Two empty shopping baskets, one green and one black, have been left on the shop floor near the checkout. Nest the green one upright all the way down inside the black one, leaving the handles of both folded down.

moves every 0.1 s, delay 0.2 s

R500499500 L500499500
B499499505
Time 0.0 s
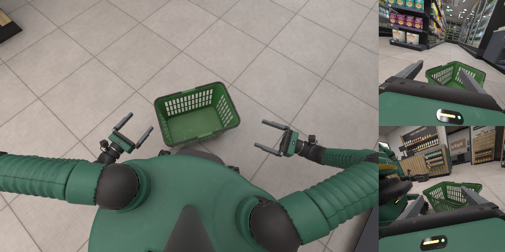C569 R578688314409507542542499591110e621611262 L444688329556507583583503444110e375611263

B496496517
R500498499 L500498499 B493492533
B490488548
B488485559
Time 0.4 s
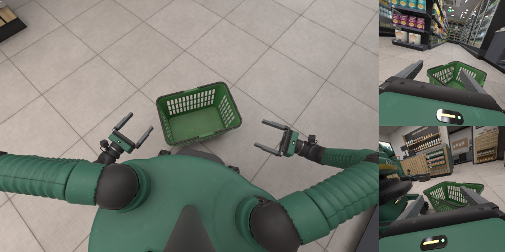C569 R578688314409507542542499591110e621611260 L444688329556507583583503444110e376611265

B487484565
B487484567
B487484563
B489486555
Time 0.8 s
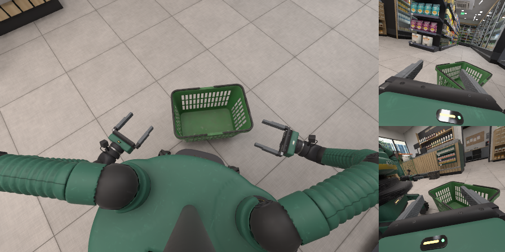C569 R578688314409507542542499591110e621611262 L444688329556507583583503444110e375611263

B492490543
B495494527
B497498511
hold
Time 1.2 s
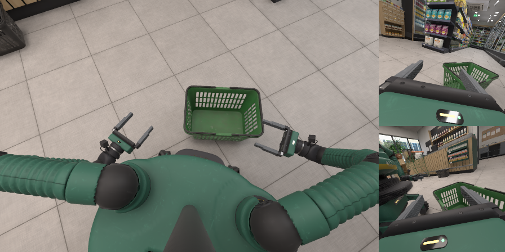C569 R578688314409507541542499591110e620611262 L444687329556507583583503444110e375611263

hold
hold
L500499500499500500500
R502499504497501497500 L503498503495502500500
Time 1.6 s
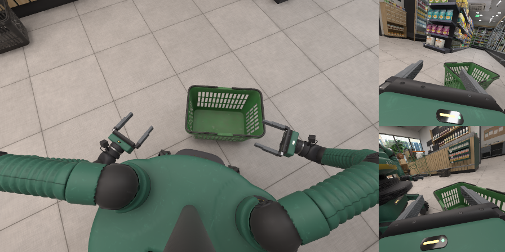C569 R578688314409507542542499591110e621611262 L444688329556507583583503444110e375611263

R504499508493501493495 L507498506491504500495
R505499511490502490500 L510498508486505500500
R506500513489503488497 L511498509483506501492
R506501513489503487500 L512498510482507502500
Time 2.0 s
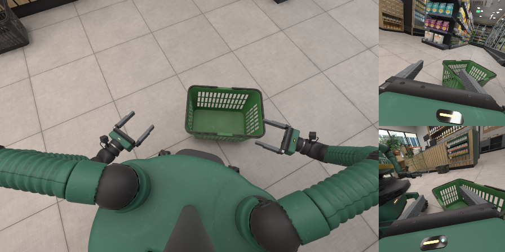C569 R579688317411516542543503590105e620607263 L446688331559515580581497441105e376607266

R506501513489502486497 L513498510483507503497
R507501513489503486500 L513499510483508505500
R507502513490503485496 L514499510483508506497
R507503512491503485500 L514500510484508507500
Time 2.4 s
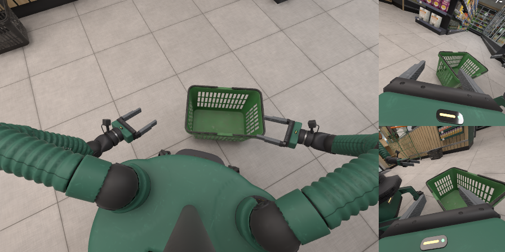C569 R582689322418539541548509588099e615594267 L451687336565536567575484436098e383591278

R506504511492503485497 L513500509486509508497
R506504511492503484500 L513501509487509509500
R507504511492503484497 L513501509487509510497
R507504511493504484500 L513502508489508511500
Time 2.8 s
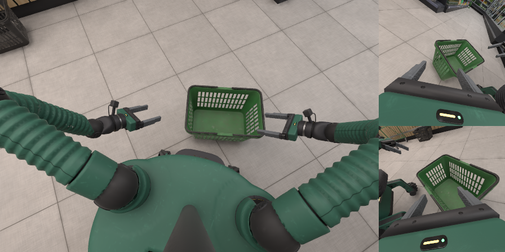C569 R585691328433564537554509583092e604580273 L458688340567559545568475431093e400573292

R507505511493504484497 L513502508490508512496
R508505511494504483500 L513502509492508512500
R507505511495505483497 L514503509493509513497
R508505512496506483500 L515504510494508514500
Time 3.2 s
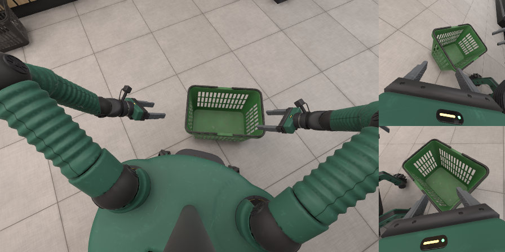C569 R588694332449579534560505580086e597574276 L463689343562573529563475427086e412566298

R508505512496507484497 L517505511495507516497
R508506513497508485500 L520507513498505517500
R508506514499509485496 L522508515501503517497
R507506515501511487500 L523508515504500515500
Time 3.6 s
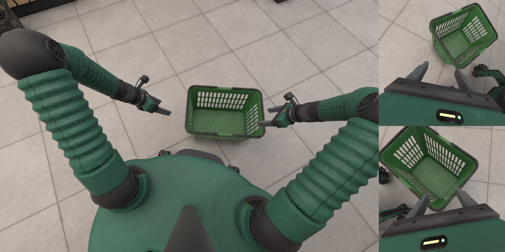C569 R591697338475591532568493573080e585568282 L471693349545588515559484421080e435561306

R507506515502513490497 L522508513507496511497
R507505513504513493500 L517507508507494507500
R505504511505512496497 L511504505505494504497
R504503508505511499500 L508502504504494502500
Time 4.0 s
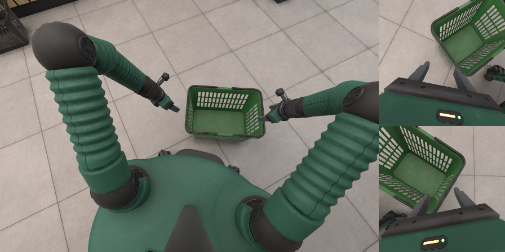C569 R594700344493593536577482561073e581568284 L479696354530593522563498422074e443561309

R503500507505509501500 L509501505505493501500e458526508
R503499507506508502500 L510500507507491499500e459531509
R503498507506509503500 L511500508508490498500e470531510
R503498508507510505500 L513501508509488498500
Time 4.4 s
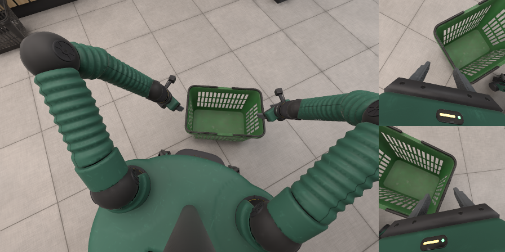C569 R596701347500590543585477548070e592572279 L483698356524592531570505429071e431569312

R503499509508511506500 L513501508509486497500
R504498509509511506500 L513500508509485495500
R503497509509512507500 L512501507509484495500
R503497508509512507500 L511501507509484494500
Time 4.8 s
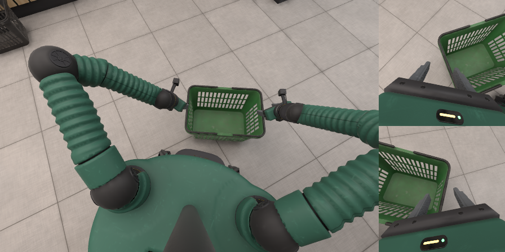C569 R597702351502586551593479532070e608581269 L489699360520587546582511444071e422582317

R503498507509512508500 L510500506508484494500
R503497507509511508500 L510499505508484494500
R502497507509511508500 L509499505508484494500
R502496506509511507500 L508500505507485494500
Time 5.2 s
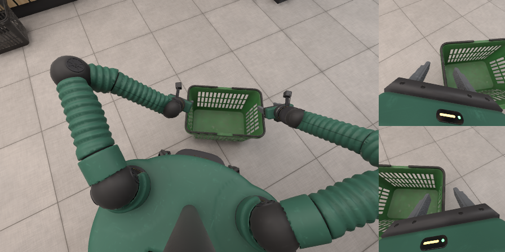C569 R599701355503578562599488511070e620598256 L494699363513578561595508470071e423598324

R502496505508510507500 L506500504506487494500
R502497504506507506500 L505499502505490495500
R501498503504505504500 L504499501503492497500
R500498501502503502500
